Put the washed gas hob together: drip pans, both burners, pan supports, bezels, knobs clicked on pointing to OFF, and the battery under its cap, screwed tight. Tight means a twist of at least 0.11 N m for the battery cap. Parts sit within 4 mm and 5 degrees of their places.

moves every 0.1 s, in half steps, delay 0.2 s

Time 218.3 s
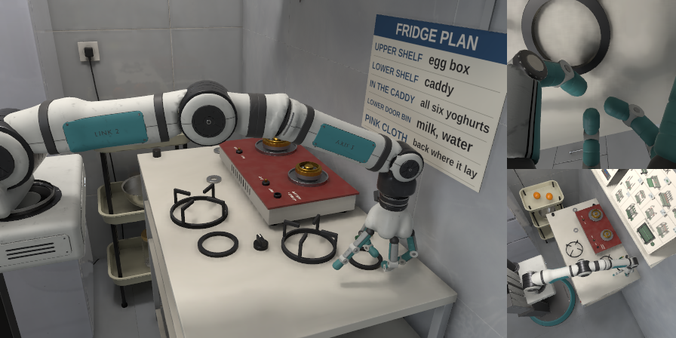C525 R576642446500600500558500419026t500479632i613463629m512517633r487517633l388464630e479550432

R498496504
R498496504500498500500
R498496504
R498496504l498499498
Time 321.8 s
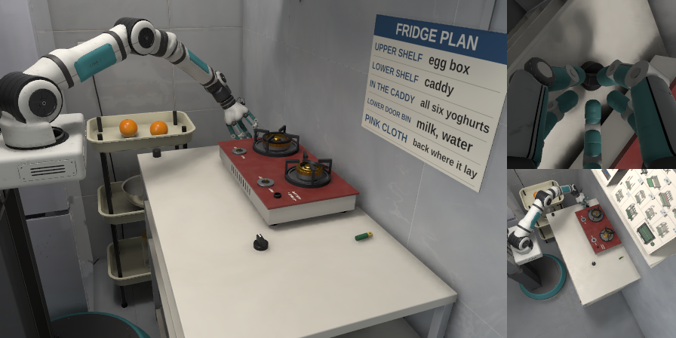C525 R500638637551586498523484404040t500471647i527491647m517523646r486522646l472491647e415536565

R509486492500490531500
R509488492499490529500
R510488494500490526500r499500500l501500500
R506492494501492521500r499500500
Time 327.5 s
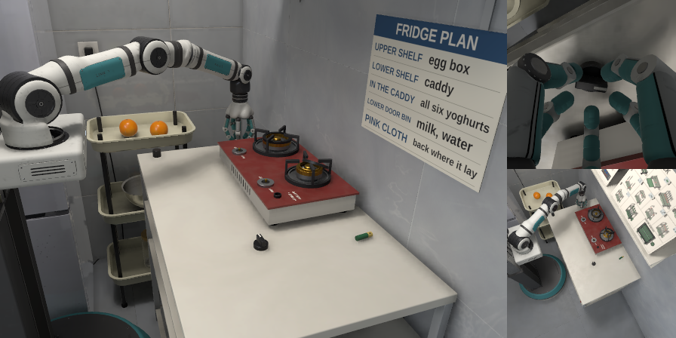C525 R489640636500600500534500406036t500473646i526492645m515521645r485521645l476492645e423549562

R499498498500590500500t500499501i500500501m501501501r499501501l498500501
R500500500502556499500i503499502l496499502
R499502503502520499500
R500510500
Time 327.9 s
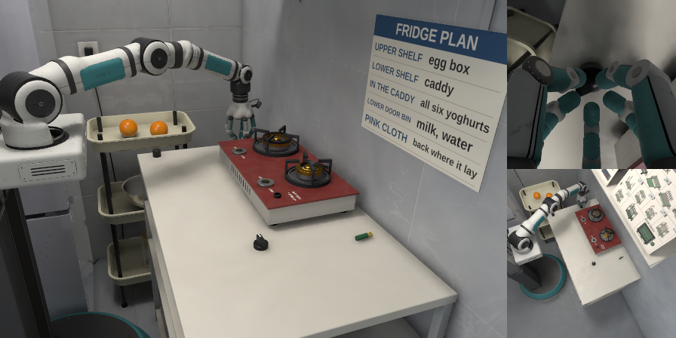C525 R489640636500600500474500403033t500474646i523493646m514519645r486520645l477493645e424549562

R499516498t500502500i499500500m499499500r500499500l501500500
R498512497t500505500i495501500m497496500r503496500l505501500
R499504498t500505500
Rt500505500i495502500m497496500l505502500
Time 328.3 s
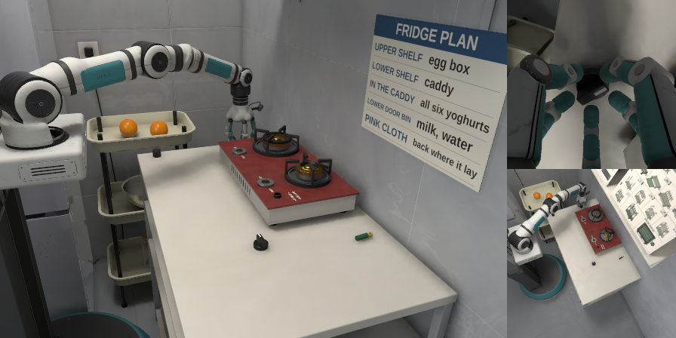C525 R489643636500600500472500404036t500474647i524492647m515521647r484521646l475492647e424552563

Rt500505500i495502500m497496500r503496500l505502500
Rt500505500i499501500m497496500r503496500l503501500
Rt500505500m500500499r501500500l500500499
Rt500505500r500500499
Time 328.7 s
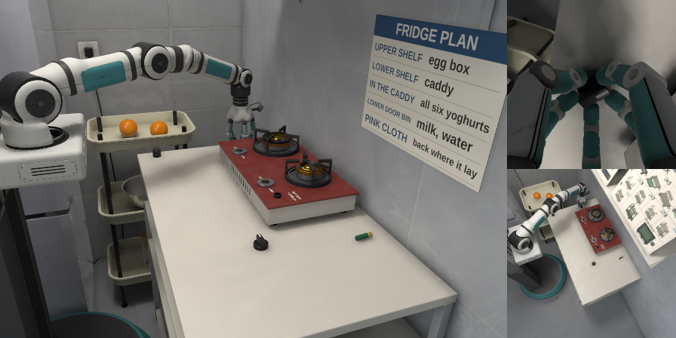C525 R489643637500600500472500404026t500481647i521493648m513518647r487518647l479493648e424553563

R498498497t500505500m500501499l500501499
Rt500505500
Rt500505500
Rt500505500
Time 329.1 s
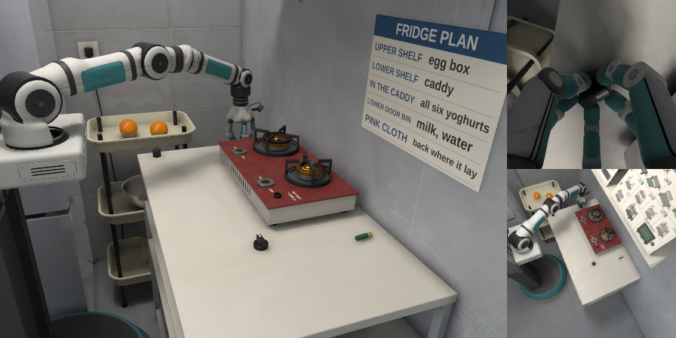C525 R489643636500600500473500404023t500487647i521493647m513519647r487518647l479493647e424553563

Rt500505500m500499500
Rt500506500
Rt500502499i496501498m499498499r501498499l503501499
Rt500506495i489504494m494491495r506491495l510504495
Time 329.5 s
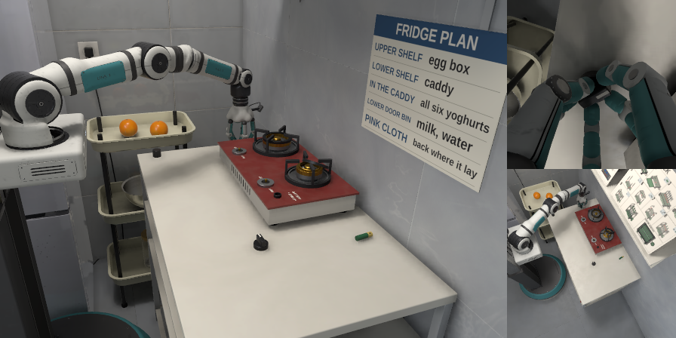C525 R489643637500600500473500404020t500492647i521493647m513519647r487519647l479493647e424553563

Rt500511491i481506489m489483489r511484490l518506490
R498494497t500515489i479508487m486480486r514480486l522508487
R498484497i486508491l515508490
R499466494t500513491i489507493m488480486r512480486l509507493
